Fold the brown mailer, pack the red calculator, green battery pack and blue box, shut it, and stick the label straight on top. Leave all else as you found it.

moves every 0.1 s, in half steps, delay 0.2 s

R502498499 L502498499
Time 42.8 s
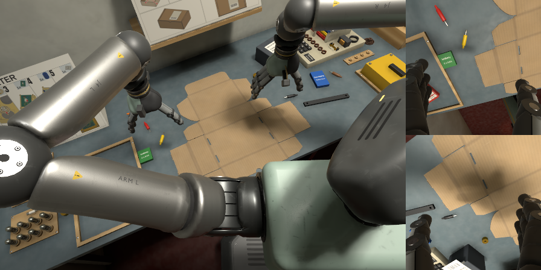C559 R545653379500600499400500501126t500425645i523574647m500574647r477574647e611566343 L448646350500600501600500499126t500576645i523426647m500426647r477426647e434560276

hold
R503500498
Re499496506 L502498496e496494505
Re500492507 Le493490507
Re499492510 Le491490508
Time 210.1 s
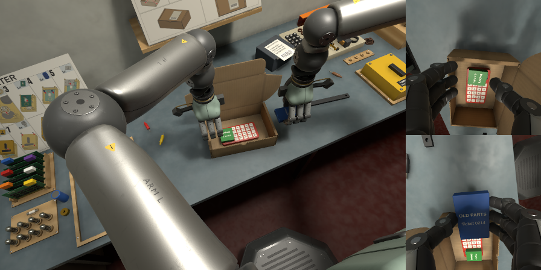C559 R552663362500600500517500402044t500468644i523530646m500530646r477530646e623562356 L487657352505600500482500598045t500533645i523469647m500470647r477470647e456562290

R404506482 L426468511499498491500t500495500i500505500m500505500r500505500
R405508484 L445472532499498491500t500499500i500501500m500501500r500500501
R412508487 L457474548500498493500t500490498i500505499m500505499r500504499
R447504491 L464476556500498493500t500499500i500501500m500502500r500501500
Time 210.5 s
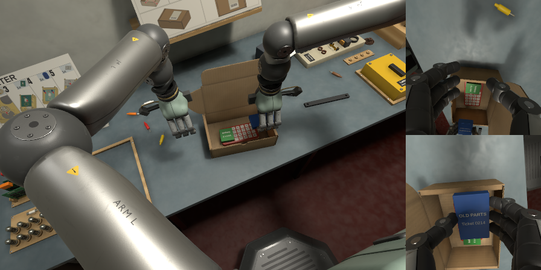C559 R533664358501600500517500402044t500468644i523530646m500530646r477530646e602565354 L470650351511599501481501598039t500529645i523472646m500472647r477472646e447559281

R485498495 L465474557500498493500t500496500i500502500m500503500r500503500
L466474554500498493500t500503501i500500501m500500501r500500501e578504564
Re499494498 L470476550501498494500e589512567
L481478533m500499500e565510547
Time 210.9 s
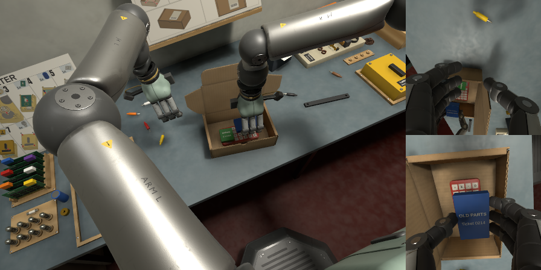C559 R520666357501600500517500402044t500468644i523530646m500530646r477530646e589567350 L459645364519598500480503598032t500525644i523475646m500475646r477474646e456558289

L495490510503500501500e528506518
hold
hold
hold
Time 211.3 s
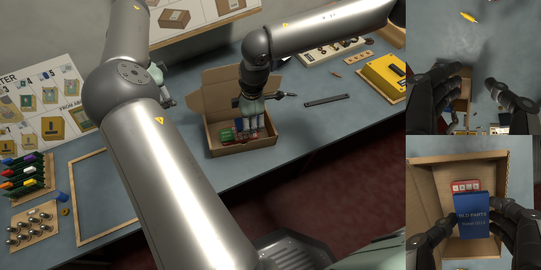C559 R521666357500600500517500402044t500468644i523530646m500530646r477530646e589566350 L455642371521598501479503598034t500527645i523475647m500475647r477474647e468559298

hold
R504498500 L508498495
R506498501 L510500494
hold
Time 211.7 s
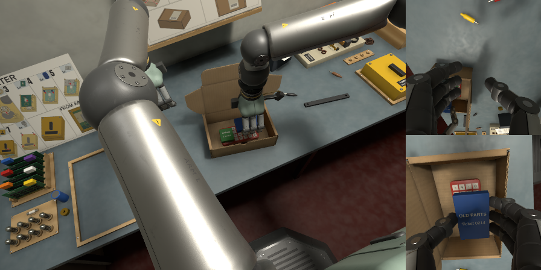C559 R521666357500600500517500402044t500468644i523530646m500530646r477530646e589566350 L455642370521598502479503598035t500527645i523475647m500474647r477474647e467559297

hold
hold
R501518506
R499536513
R499546513 L504498495
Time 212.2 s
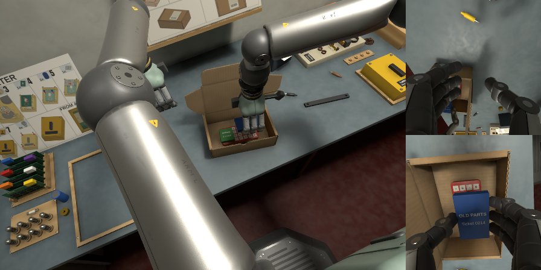C559 R521666357500600500517500402044t500468644i523530646m500530646r477530646e590566350 L456642370521598502479503598035t500527645i523475647m500474647r477474647e467559297

R499548510
R503546505
R503538501
R504530500
